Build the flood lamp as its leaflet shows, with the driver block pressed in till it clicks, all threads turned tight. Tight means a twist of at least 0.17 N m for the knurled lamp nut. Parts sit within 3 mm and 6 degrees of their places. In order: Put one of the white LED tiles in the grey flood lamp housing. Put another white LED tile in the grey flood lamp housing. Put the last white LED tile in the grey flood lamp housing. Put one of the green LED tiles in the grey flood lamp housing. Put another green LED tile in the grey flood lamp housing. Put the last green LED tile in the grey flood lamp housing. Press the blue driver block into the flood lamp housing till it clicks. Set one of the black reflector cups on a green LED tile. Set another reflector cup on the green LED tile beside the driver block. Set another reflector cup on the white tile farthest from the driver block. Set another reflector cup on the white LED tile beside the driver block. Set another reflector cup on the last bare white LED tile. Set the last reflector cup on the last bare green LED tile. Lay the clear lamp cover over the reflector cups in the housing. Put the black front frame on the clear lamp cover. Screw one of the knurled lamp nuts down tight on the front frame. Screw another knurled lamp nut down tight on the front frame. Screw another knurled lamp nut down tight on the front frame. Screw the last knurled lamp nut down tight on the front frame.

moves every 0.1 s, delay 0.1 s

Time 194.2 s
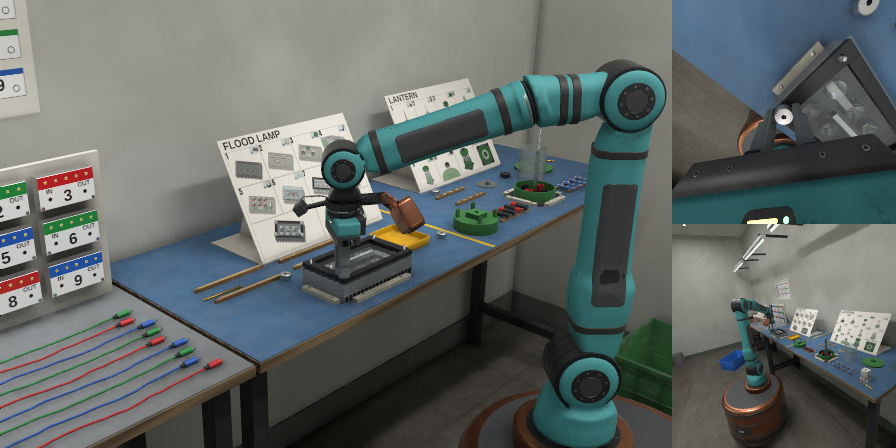C522 R504671613500600500478500598023

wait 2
R501499500500477500510
R501499500500455500500
R501499500500435500500
R501499500500427500500
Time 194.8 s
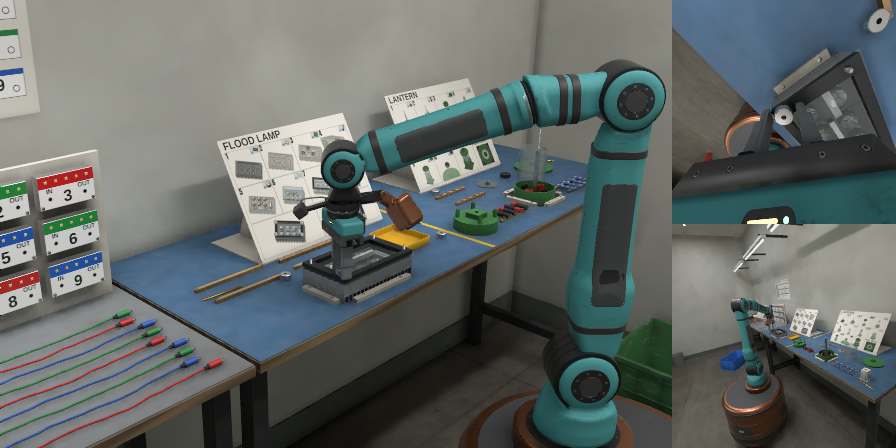C522 R504671613500600500454500589033

R501499500500424500500
R501499500500423500500
R501498500500423501500
R501498500500423501500
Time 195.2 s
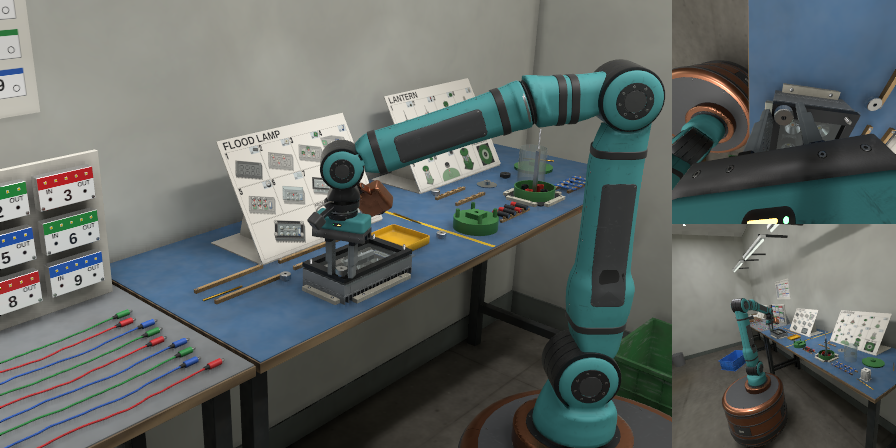C522 R504671613501600500404501529033

R502498500500423501500
R502499500500423500500
R502499500500424500500
R501499500500424500500
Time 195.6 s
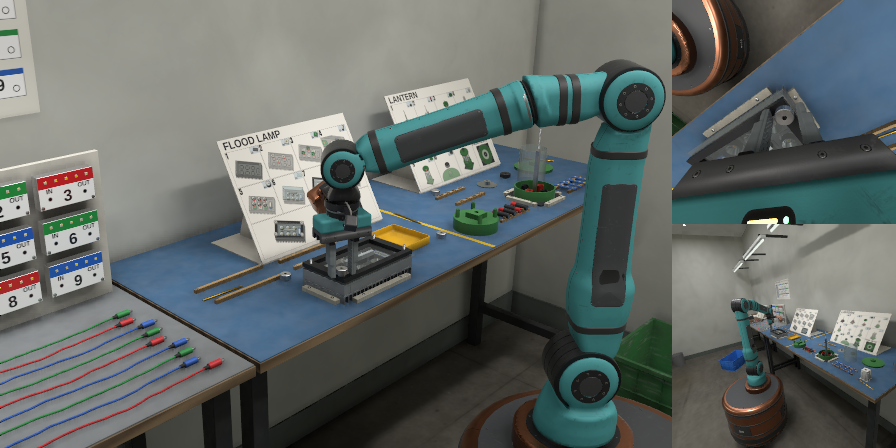C522 R504671613501600500414501450033

R501498500499424501500
R501498500499423501500
R501498500499423501500
R501499500500423500500
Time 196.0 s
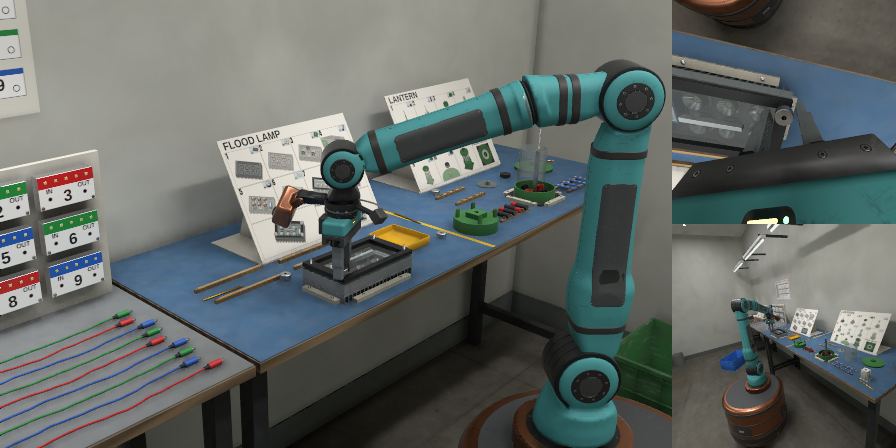C522 R504671613500600500477500403033

R501499500500424500500
R501499500500424500500
R501499501499424500500
R502499501499423500500
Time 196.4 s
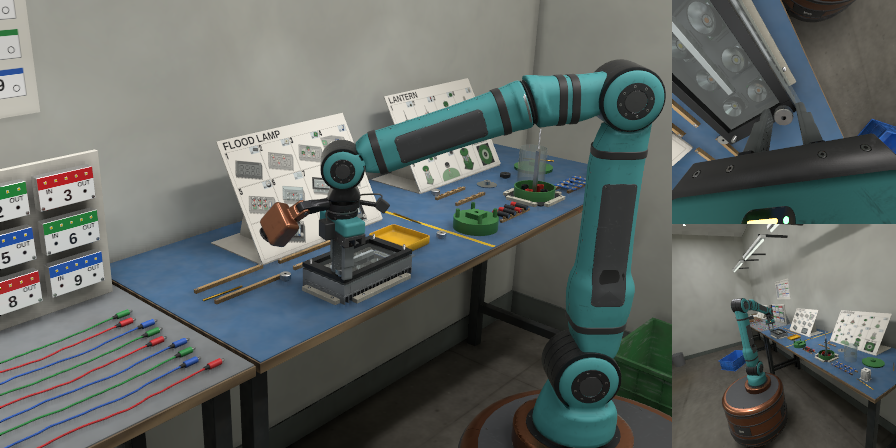C522 R504671613500600501555500417033

R501499501499423500500
R501499500499423500500
R501499500500423500500
R501499500500423500500
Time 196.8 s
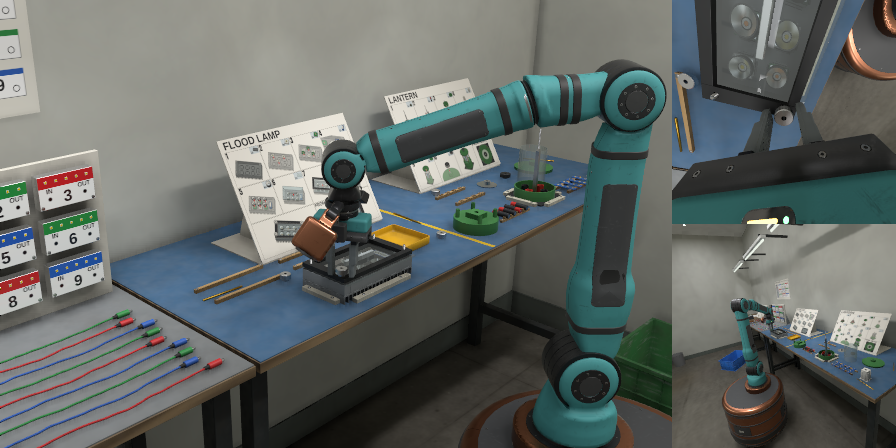C522 R504671613500600500599500484033

R501498500500424500500
R501498500500424499500
R501499500500424499500
R501499500500423499500
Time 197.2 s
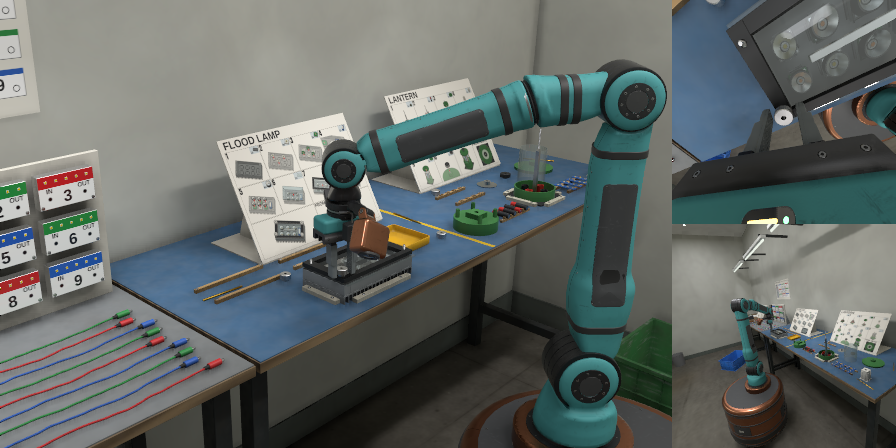C522 R504671613500600500580500561033

R501499500500433500500
R502499500500455500500
hold
hold
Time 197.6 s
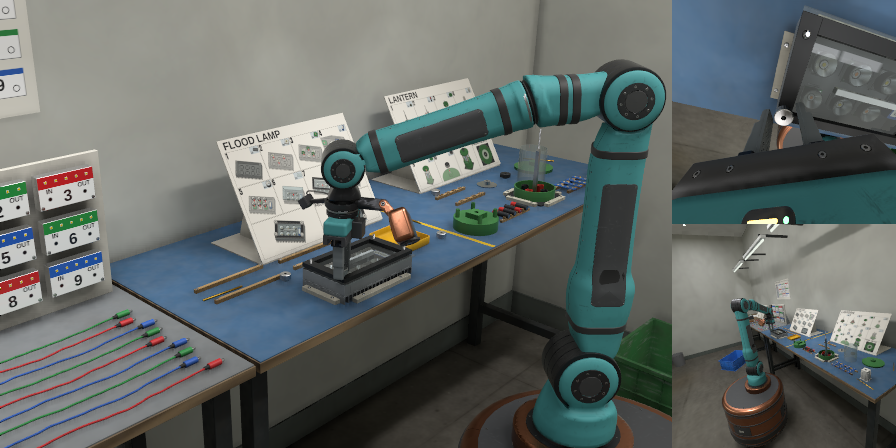C522 R504671613500600500525500597033

hold
R501498500
hold
R501498500500500500500
R501499500500502500466
R501499500500520500500
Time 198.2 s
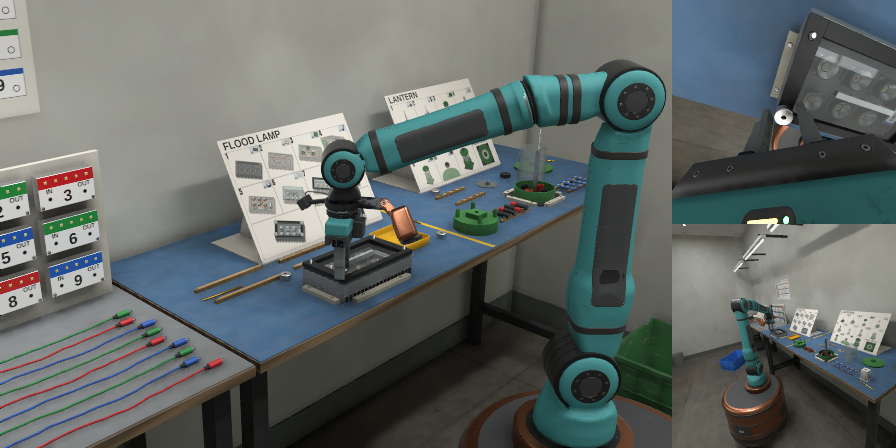C522 R504671613500600500522500598033

R501499500500543500500
R501499500500562500500
R501499500500572500500
R501499500500575500500
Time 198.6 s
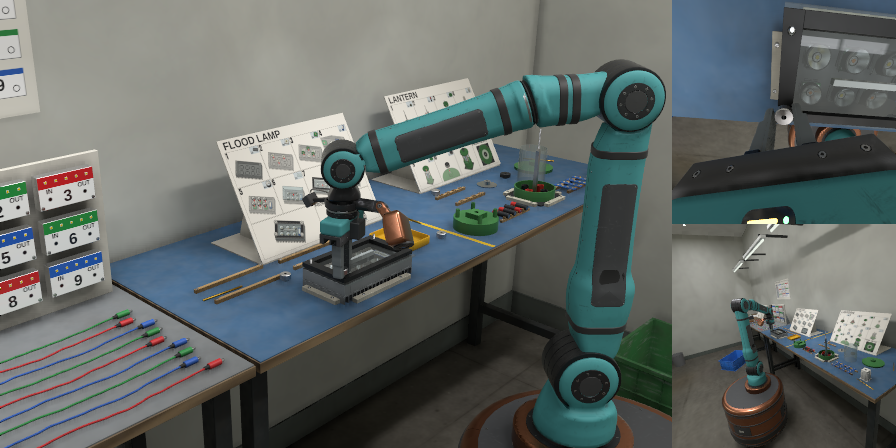C522 R504671613500600500552500585023

R501499500500577500500
R501499501500577500500
R501499501500577500500
R502499501501576500500
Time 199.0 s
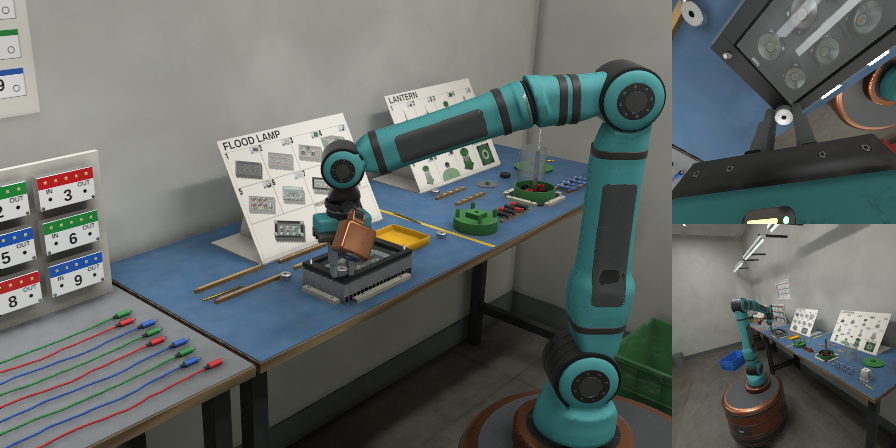C522 R504671613500600500595500531023

R502499501501576500500
R502499501501577500500
R502499500501577500500
R502499500501577500500
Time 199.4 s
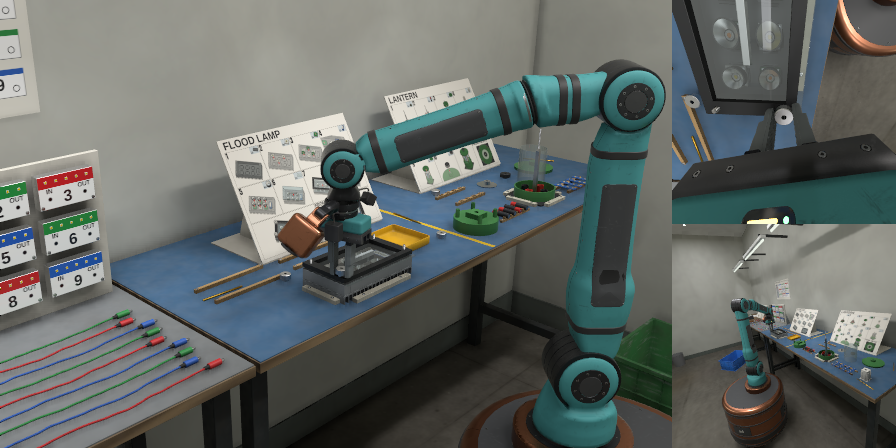C522 R504671613500600500588500453023

R502499500501577500500
R502499500500577500500
R502499500500577500500
R502499500500576500500
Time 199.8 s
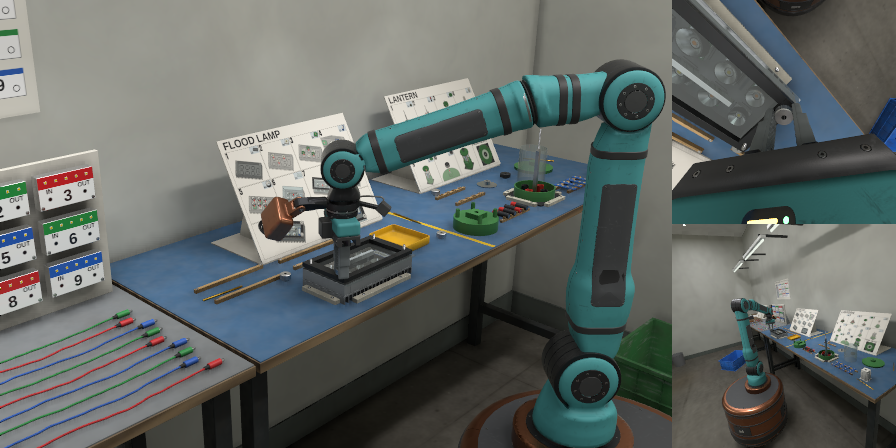C522 R504671613500600500525500403023

R502499500500576500500
R502499500500576500500
R502499500500577500500
R502499500500577499500
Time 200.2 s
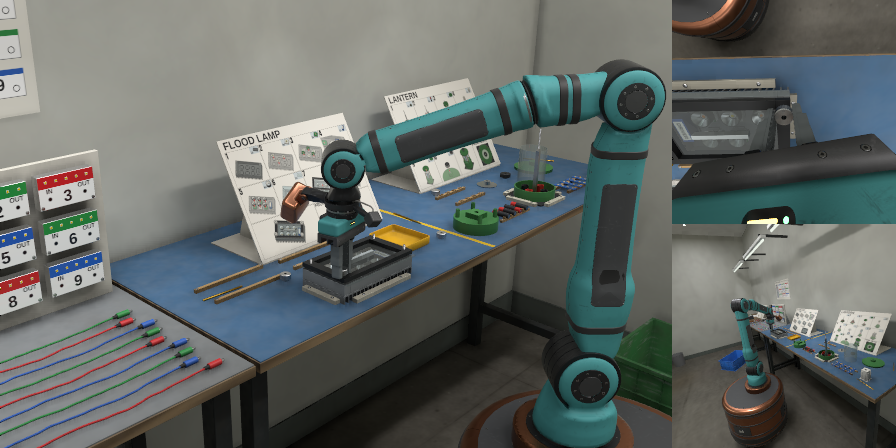C522 R504671613500600500439500421023

R502499500500577499500
R502499500500577499500
R502499500500577499500
R502499500500577500500
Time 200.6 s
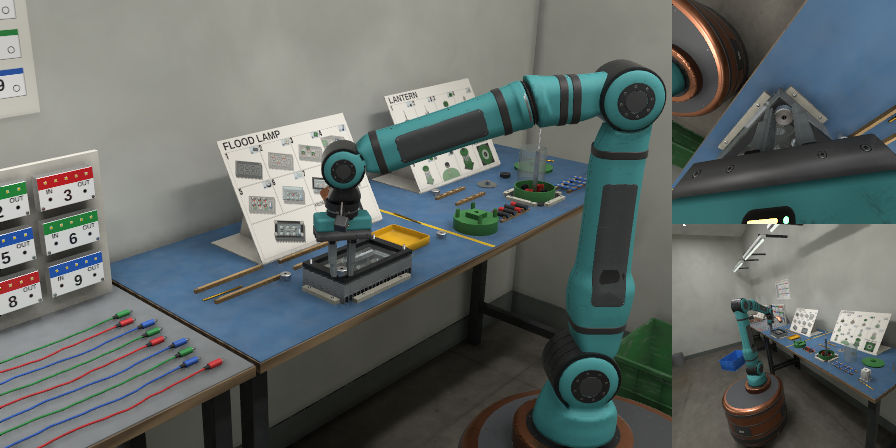C522 R504671613500600500402500481023

R502499500500576500500
R502499500500576500500
R501499500500576500500
R501499500500568500500
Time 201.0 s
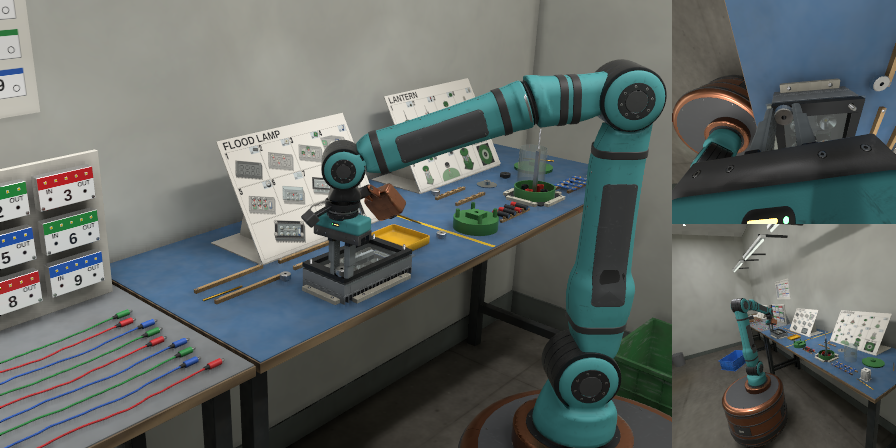C522 R504671613500600500425500567023

R501499500500548500500
hold
hold
hold
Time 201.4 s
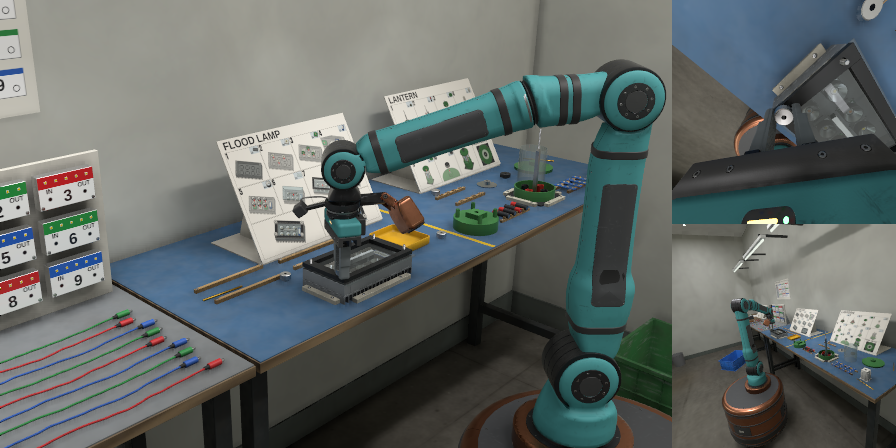C522 R504671613500600500476500597023

hold
hold
R501499500500477500511
R501499500500455500500
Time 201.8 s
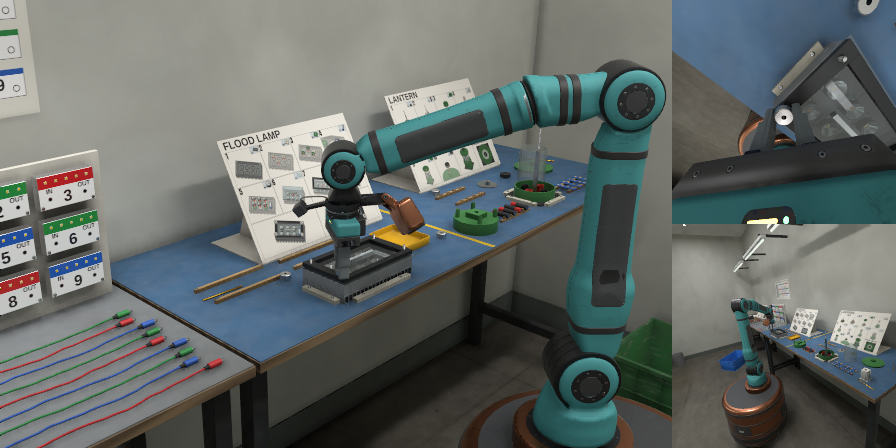C522 R504671613500600500478500598023

R501499500500435500500
R501498500500427500500
R502498500500425500500
R502498500500424500500
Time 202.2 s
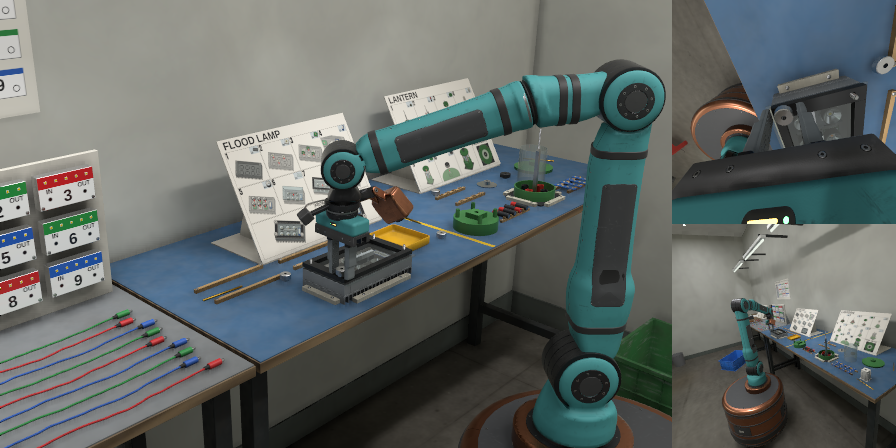C522 R504671613500600500424500565034

R502499500500424500500
R501499500500424500500
R501499500500424501500
R501499500500424501500
